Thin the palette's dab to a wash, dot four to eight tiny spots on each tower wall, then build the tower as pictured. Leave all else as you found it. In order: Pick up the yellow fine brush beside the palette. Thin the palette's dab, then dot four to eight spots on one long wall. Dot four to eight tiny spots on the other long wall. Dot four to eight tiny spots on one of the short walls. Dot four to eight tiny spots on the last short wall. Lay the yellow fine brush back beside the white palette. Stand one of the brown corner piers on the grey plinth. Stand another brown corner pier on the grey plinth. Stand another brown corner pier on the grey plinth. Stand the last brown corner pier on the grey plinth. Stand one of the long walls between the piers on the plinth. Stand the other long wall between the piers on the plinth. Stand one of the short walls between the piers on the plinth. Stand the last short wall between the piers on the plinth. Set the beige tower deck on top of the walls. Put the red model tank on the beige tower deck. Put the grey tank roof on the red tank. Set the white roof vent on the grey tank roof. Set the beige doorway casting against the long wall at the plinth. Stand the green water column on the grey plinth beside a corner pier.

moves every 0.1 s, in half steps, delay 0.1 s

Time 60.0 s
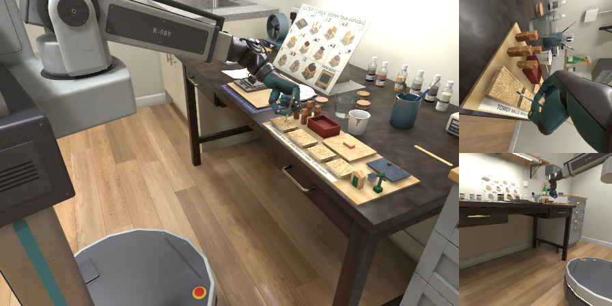C533 R546616471503574433600500505000t518539603i520553603m507533578r492530571l483530563e498568486

R502512490
R502504496501498498500
R501494507
R502486512
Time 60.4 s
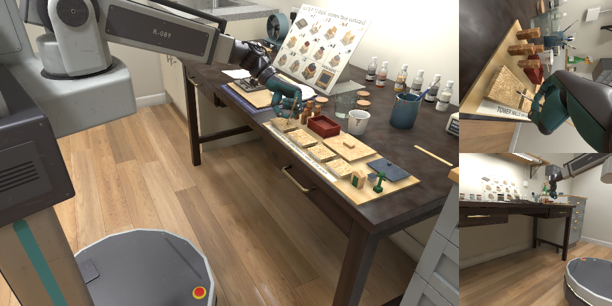C533 R547618470503574433600500505000t518539603i520553603m507533578r492530571l483530563e499569485

R505482493
R511484468
R516488442
R519492430
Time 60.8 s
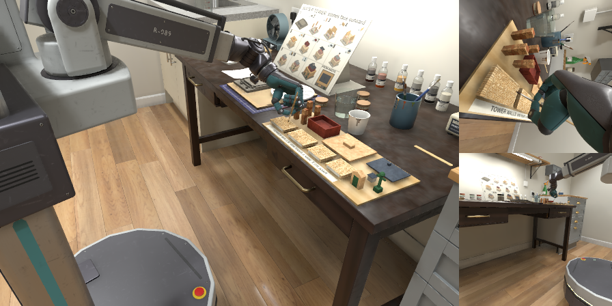C533 R547615468504574433600500505000t518539603i520553603m507533578r492530571l483530563e499566483

R517498433
R513502449t500503499i500497498r500500498
R508502471t500504498m500500499l501501500
Rt500503499r500500497
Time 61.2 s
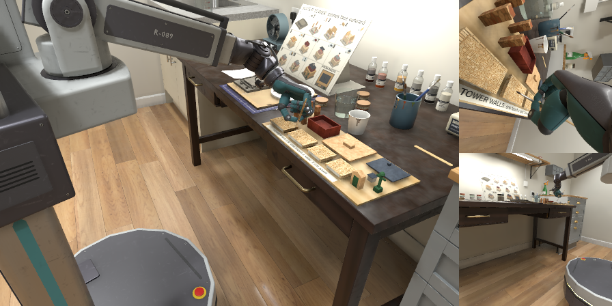C533 R551614455504575434600500505000t518539604i520553603m507533578r492530571l483530563e501566472

Rr500500498
Rr500500499
Rm500500501l501500501
hold
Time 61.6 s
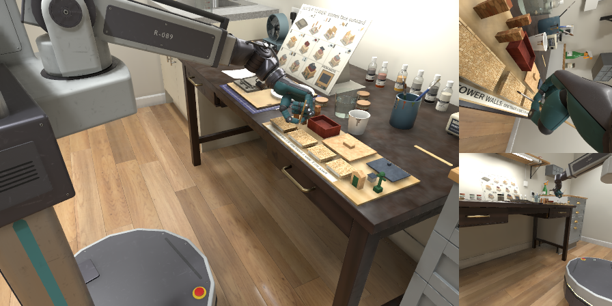C533 R551614454504574433600500505000t518539604i520553603m507533577r492530570l483531562e501566471

hold
hold
hold
R502502501
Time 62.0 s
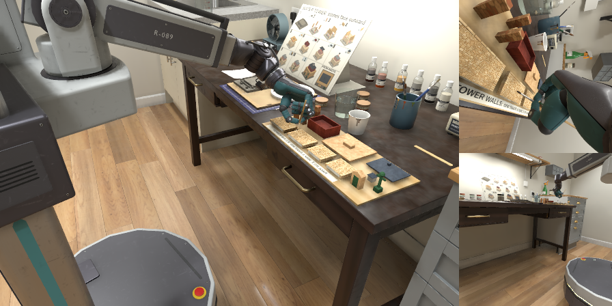C533 R551614454504574433600500505000t518539604i520553603m507533578r492530570l483531562e501566471

hold
hold
hold
R499510502
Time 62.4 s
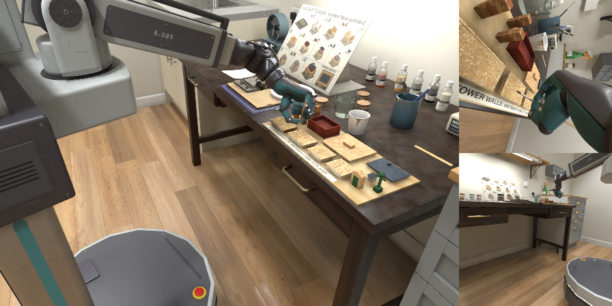C533 R551614454504574433600500505000t518539604i520553603m507533578r492530570l483531562e501566471

R500518500
R500520496499500502500
R501516492
R500510494
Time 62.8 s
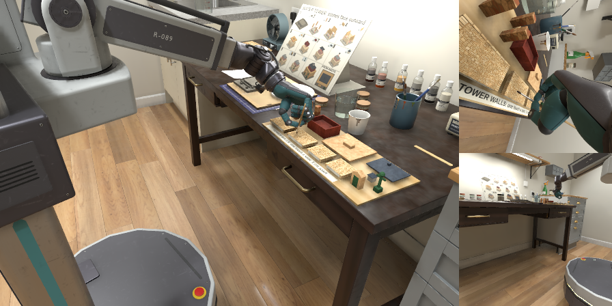C533 R551617453504574433600500505000t518539604i520553603m507533578r492530570l483531562e501568471

hold
hold
hold
hold
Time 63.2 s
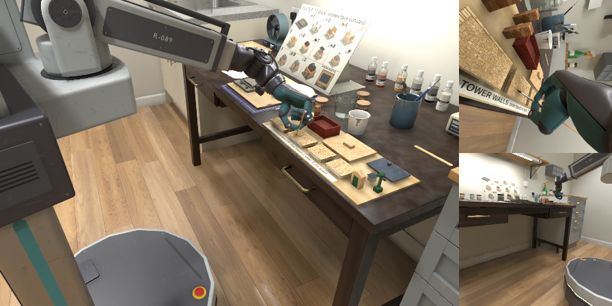C533 R551618453503574433600500505000t518539604i520553603m507533578r492530570l483531562e501569470

R504492506
R505484513
R515488517
R522498514
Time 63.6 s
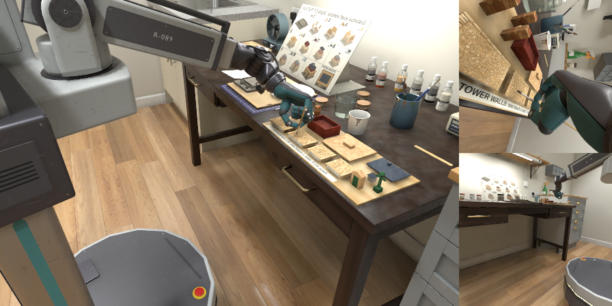C533 R551617454503574433600500505000t518539604i520553603m507533578r492530570l483531562e501568471

R519510501
R508516490
R502512490
R501502498
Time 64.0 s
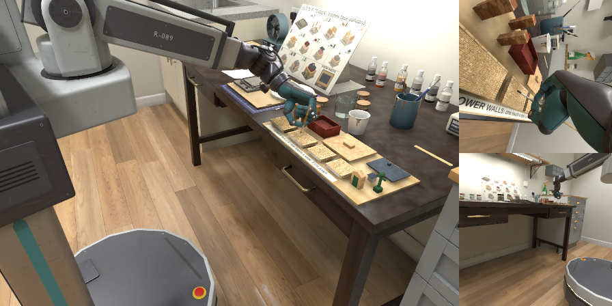C533 R554618454503574433600500505000t518539604i520553603m507533578r492530570l483531562e504569472

R501492507
R502486512
R507490499
R512498481t500503498i500498499l501500502
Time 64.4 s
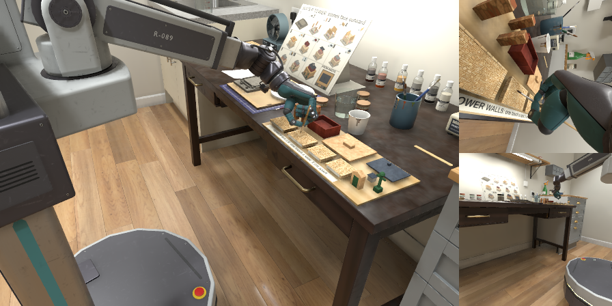C533 R554617455503574433600500505000t518539604i520553603m507533578r492530570l483531562e504568473

R510508476
R504514480
R500512489
R501504498
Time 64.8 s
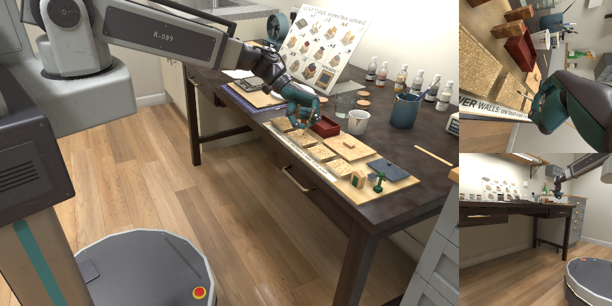C533 R556618451503574433600500505000t517539604i520553603m507533578r492530570l483530563e505569470

R501492507
R501486513
R491490507
R480496496
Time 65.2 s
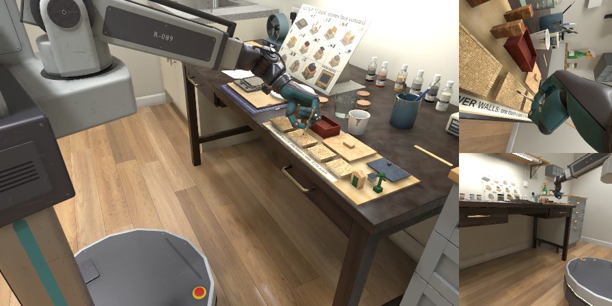C533 R555617452503574433600500505000t517540604i520553603m507533578r492530570l483530563e505568470

R483500493
hold
R500500500
hold
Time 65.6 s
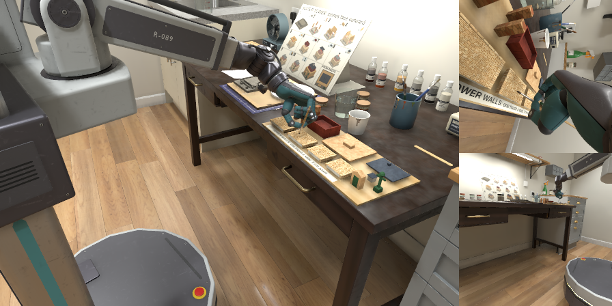C533 R552616451503574433600500505000t517540604i520553603m507533578r492530570l483530563e502567469

hold
hold
R503504497
R502508494
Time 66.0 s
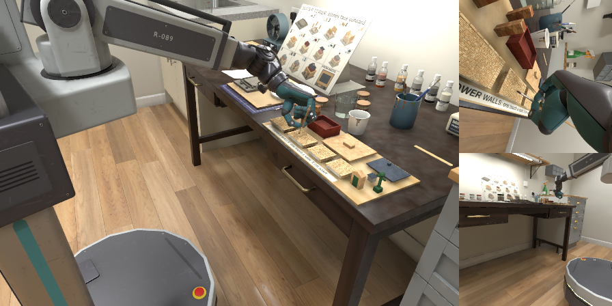C533 R552616451503574433600500505000t517540604i520553603m507533578r492530570l483530563e502567469

R501510492
R502512490
hold
hold
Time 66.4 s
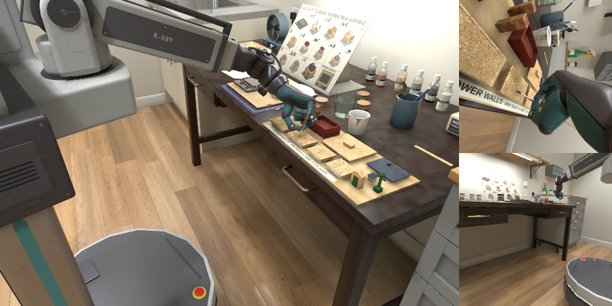C533 R552618449503574433600500505000t517540604i520553603m507533578r492530570l483530563e502569468

R501492507
R502486510
R508490497
R510498480
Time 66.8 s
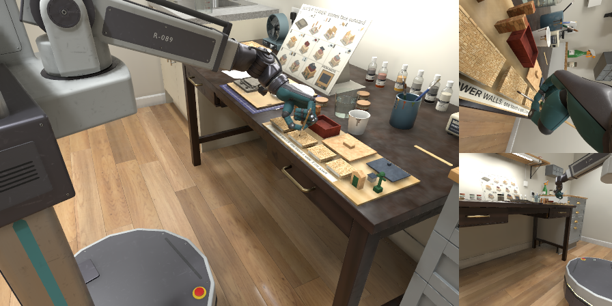C533 R553617450503574433600500505000t517540604i520553603m507533578r492530570l483530563e502568469

R507508477
R503514482
R501512492
R503504499
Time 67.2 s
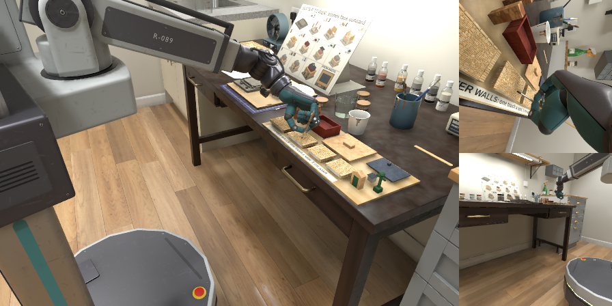C533 R554618446503574433600500505000t517540604i520553603m507533578r492530570l483530563e503569465

R501492507
R504486512
R515490515
R525498513
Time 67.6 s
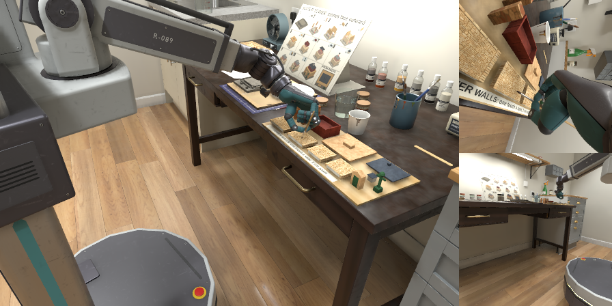C533 R554617447503574433600500505000t517540604i520553603m507533578r492530570l483530563e504568466

R518508503
R508514492
R501512492
R501504498
